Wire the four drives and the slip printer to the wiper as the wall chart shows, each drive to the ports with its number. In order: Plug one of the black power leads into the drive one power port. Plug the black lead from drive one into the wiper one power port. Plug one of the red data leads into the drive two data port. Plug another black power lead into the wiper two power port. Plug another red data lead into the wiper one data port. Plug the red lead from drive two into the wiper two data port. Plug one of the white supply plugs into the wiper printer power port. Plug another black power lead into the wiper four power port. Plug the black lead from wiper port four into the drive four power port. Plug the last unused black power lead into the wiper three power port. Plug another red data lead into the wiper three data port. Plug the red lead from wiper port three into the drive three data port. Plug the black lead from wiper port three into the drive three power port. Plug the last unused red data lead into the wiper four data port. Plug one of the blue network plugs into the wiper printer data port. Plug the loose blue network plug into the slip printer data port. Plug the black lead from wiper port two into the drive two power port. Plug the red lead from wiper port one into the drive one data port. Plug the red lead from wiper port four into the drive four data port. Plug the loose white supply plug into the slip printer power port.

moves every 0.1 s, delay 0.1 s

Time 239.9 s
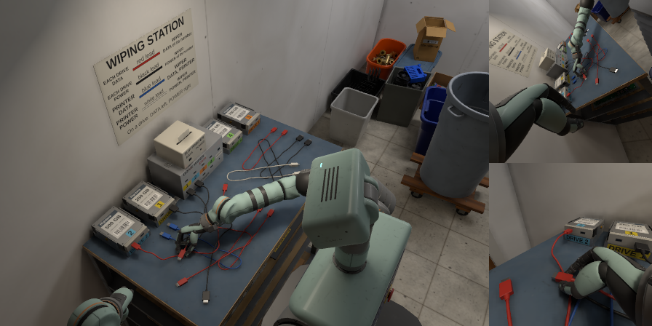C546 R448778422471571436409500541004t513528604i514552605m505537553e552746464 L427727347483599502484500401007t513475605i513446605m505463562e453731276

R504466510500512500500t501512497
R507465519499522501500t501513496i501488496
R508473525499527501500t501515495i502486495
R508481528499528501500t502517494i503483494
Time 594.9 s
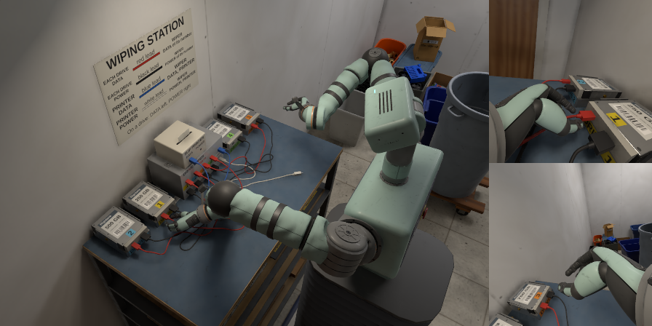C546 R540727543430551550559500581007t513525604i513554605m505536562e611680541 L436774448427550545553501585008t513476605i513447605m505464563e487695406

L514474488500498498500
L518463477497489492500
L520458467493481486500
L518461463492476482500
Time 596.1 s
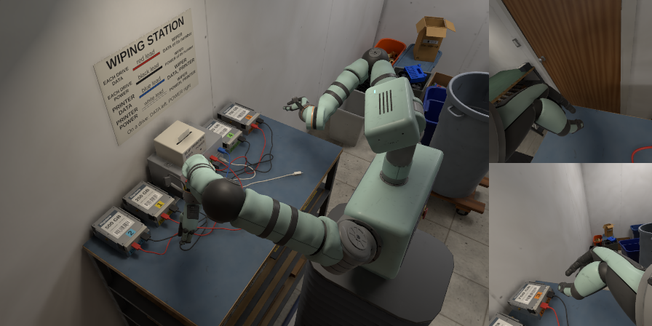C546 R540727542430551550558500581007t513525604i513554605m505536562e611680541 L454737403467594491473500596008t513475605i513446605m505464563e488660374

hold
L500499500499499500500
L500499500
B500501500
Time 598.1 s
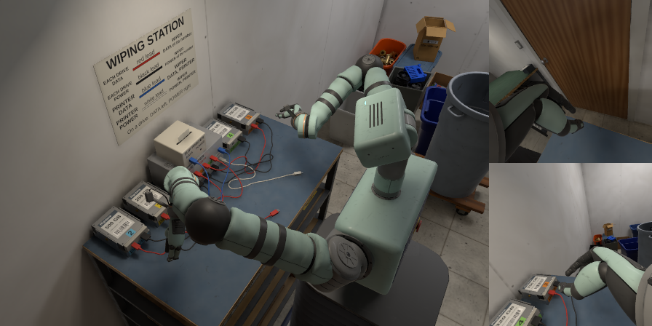C546 R533727532430551550559500581007t513525604i513554605m505536562e603680530 L446737393467594490472501596008t513475605i513446605m505464563e481660363

R497499497499500503500
R494500496497501506500
R491501496494502510500e494498499
R488501496492502515500e494497499
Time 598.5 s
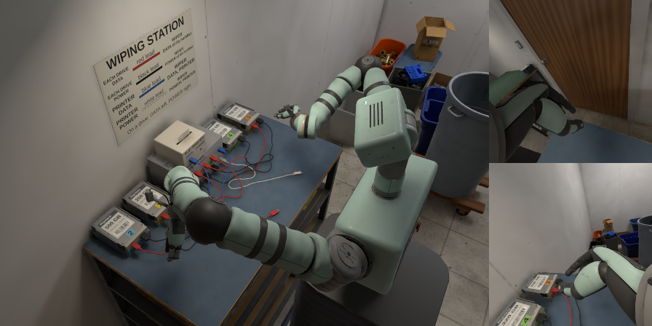C546 R529728531426546549559510580007t513525604i513554605m505536562e602680530 L446737393467594490472501596008t513475605i513446605m505464563e481660364

R484502495490502518500e492500499
R480503492487501521500e490500498
R475503489484501524500e489499498
R471502487482501527500e488499498
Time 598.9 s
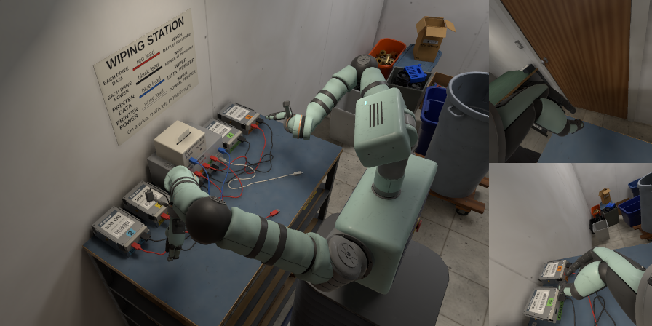C546 R520729528415529544553543573007t513525604i513554605m505536562e597680529 L446737393467594490472501596008t513475605i513446605m505464563e481660363

R467502484479499529500e487500497
R463501480475497529500e486500496
R460501475472496529500e483499495
R458500469469494528500e483499495
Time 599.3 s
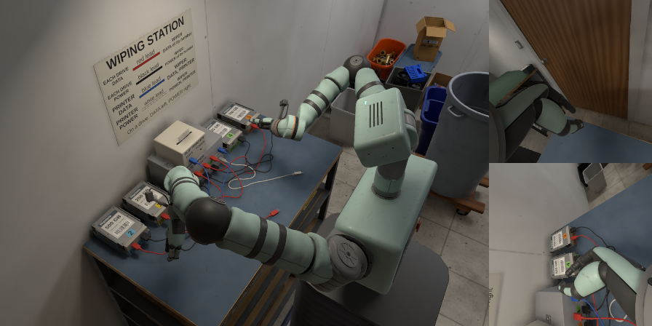C546 R500729518407501536518587545007t513525604i513554605m505536562e590679527 L446737393467594490472501596008t513475605i513446605m505464563e481659364

R457498463467490526500e483498494
R458498457464487522500e484498494
R462497451462484517500e482499492
R467499446462481511500e481499491
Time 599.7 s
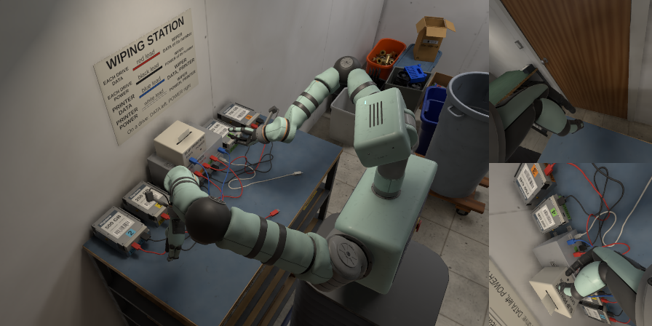C546 R481729499403486522484598492007t512525604i513554605m505536562e582678524 L446737393467594490472501596008t513475605i513446605m505464563e481660363

R474500441462479505500e481497490
R482502438464477498500e480498489
R490505437467475490500e480498488
R499508439471475483500
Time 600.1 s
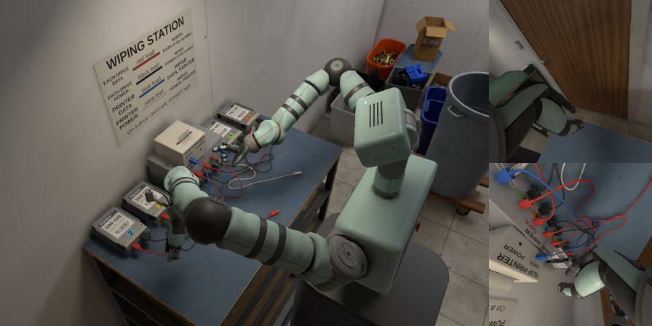C546 R473730474400495497497583445007t512525604i513554605m505536562e573677519 L446737393467594490472501596008t513475605i513446605m505464563e481659363

R509513444476475476500e478502486
R518515451482477471500e479500485
R527520462489479466500e479501484
R533521472495482462500e479502483
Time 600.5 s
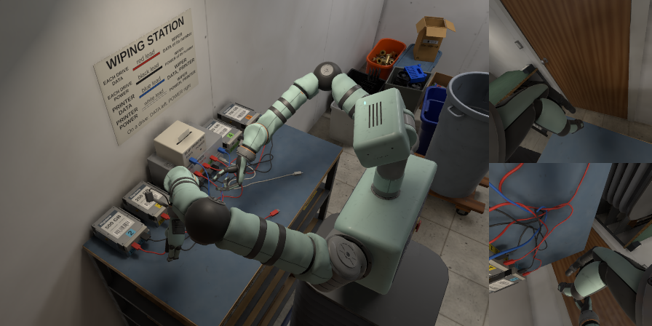C546 R482741450416536459554550432007t512525604i513554605m505536562e564677513 L446737393467594490472501596008t513475605i513446605m505464563e481659363

R537521483502487459500e479502482
R538518495508491458500e481501482
R537514504513495458500e481503482
R535510510518498459500e482503481
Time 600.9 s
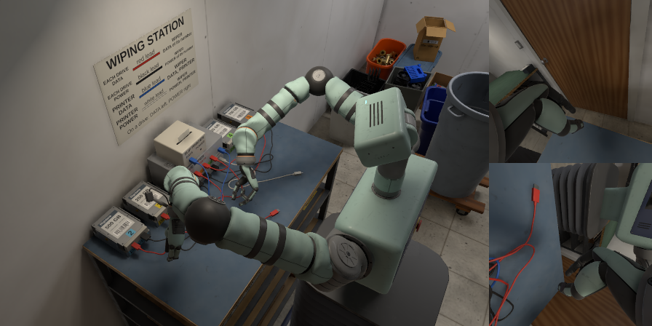C546 R498749448453577458580517443007t512525604i513554605m505536562e557677506 L446737393467594490472501596008t513475605i513446605m505464563e481659364

R531503515521501462500e483502481
R528498518523504466500e485502483
R525493518525507469500e486502483
R521489516526508472500e487502483
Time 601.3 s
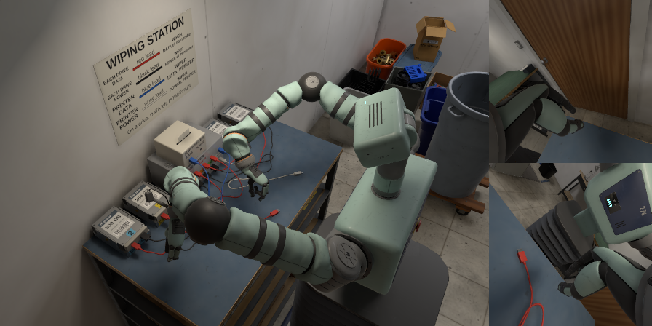C546 R511750456499599489579494439007t512525604i513554605m505536562e551677499 L446737393467594490472501596008t513475605i513446605m505464563e481659363

R517487514525509475500e488503484
R514485511523509479500e489503486
R512485508522509482500e491503488
R509486505519508485500e492503488 Le498502502
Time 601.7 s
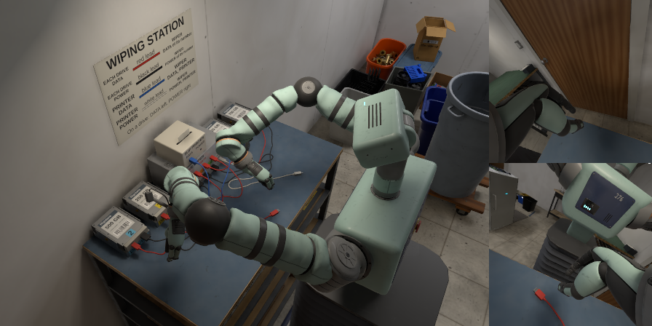C546 R518744462533592521567493426007t512525604i513554605m505536562e547678494 L446737393467594490472501596008t513475605i513446605m505464563e481660363

R507488503516507489500e494504491
R506490502512506492500e495502493
R505494501509504494500e496502493
R503495501505502496500e497502495
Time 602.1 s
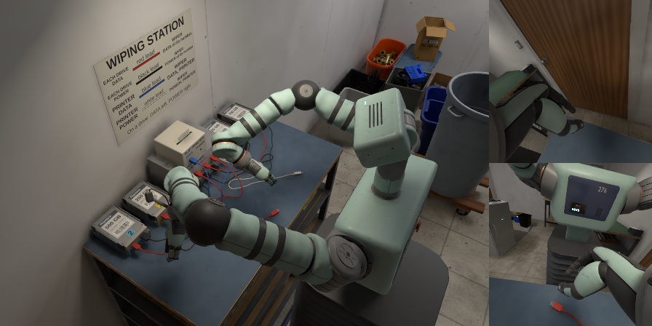C546 R520740464547581534559499420007t512525604i513554605m505536562e546678491 L446737392467594490472501596008t513475605i513446605m505464563e480660363

R502497501502501498500
R503499500
hold
R502498500
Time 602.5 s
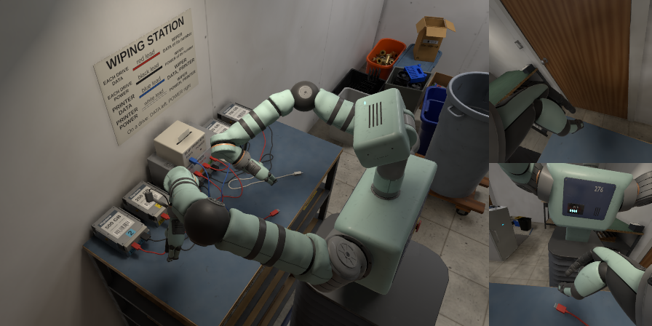C546 R521739464549580535559500419007t512525604i513554605m505536562e545678491 L446737392467594490472501596008t513475605i513446605m505464563e480660363

R501499500t500497500i499503500
R500508497t500494500i499506500
R497519493i500505500
R494531490500501501500
R492540487
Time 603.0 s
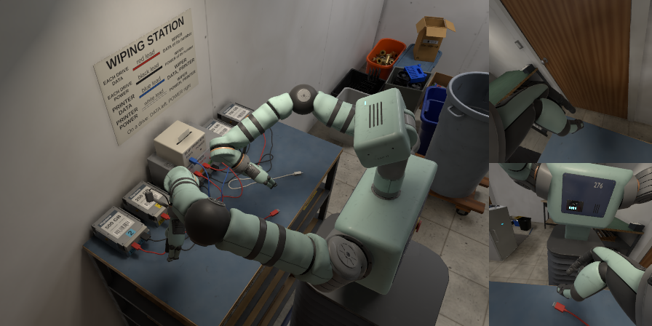C546 R519748461550580535558500419015t512520604i513559605m505537562e543685488 L446737392467594490472501596008t513475605i513446605m505464563e480660363

R491543485500501501500
R492542485
R494535488
R496526491500501502500
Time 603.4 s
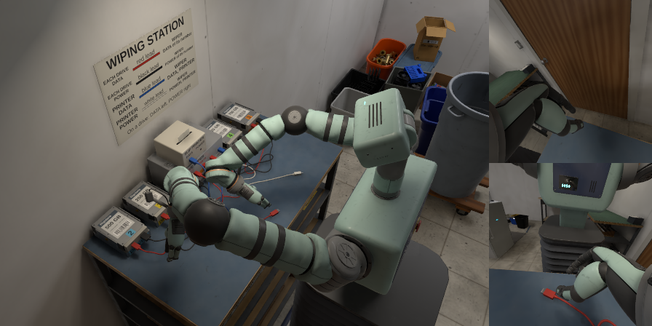C546 R514766455550579535557500418016t512520604i513559605m505537562e538700479 L446737392467594490472501596008t513475605i513446605m505464563e480660363

R498514495
R501504499
hold
hold
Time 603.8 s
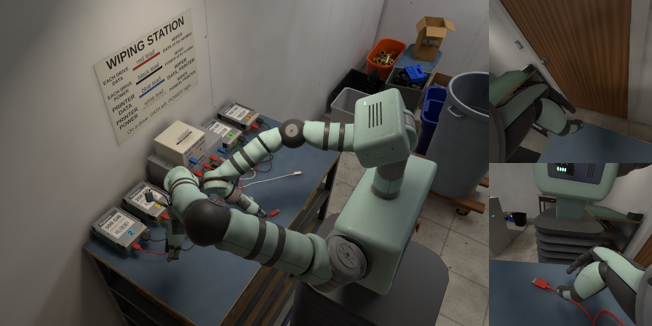C546 R513770454549580534556500417016t512520604i513559605m505537562e538704477 L446737392467594490472501596008t513475605i513446605m505464563e480660363

R508502505499499500500
R516506510
R520509513500499500500
R520511514
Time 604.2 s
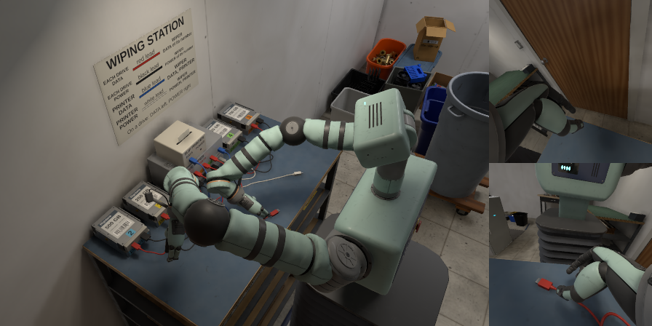C546 R518773457549580534558500418016t512520604i513559605m505537562e540703484 L446737392467594490472501596008t513475605i513446605m505464563e480660363

R516515511500499500500
R511517507
R507515503
R503511501
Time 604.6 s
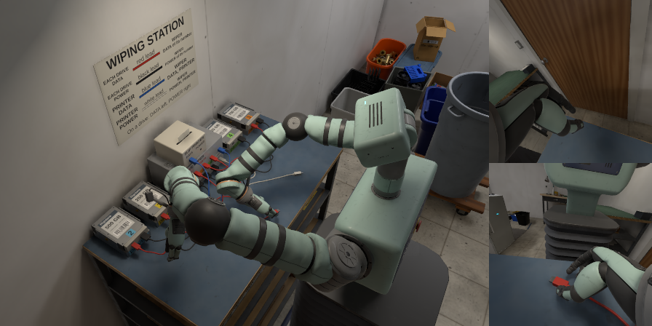C546 R523780461549580535558500419016t512520604i513559605m505537562e541707487 L446737393467594490472501596008t513475605i513446605m505464563e480660363

R502505500
hold
hold
R502499501499502502500
